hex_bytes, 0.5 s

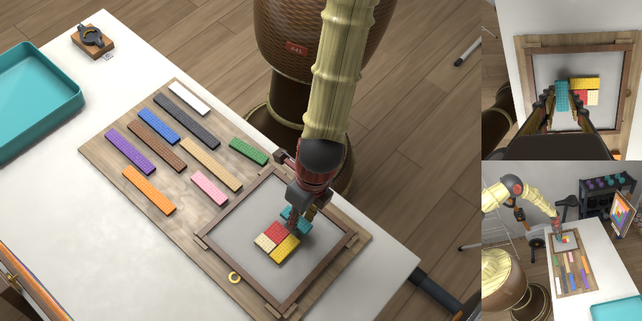R 162 1023 470, 0 100 -1, -69 -1 -73, 28. Base. Camera 1093, 3 86 52, 100 -3 0

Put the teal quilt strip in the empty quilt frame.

7ED8078C2800800800D79800800800
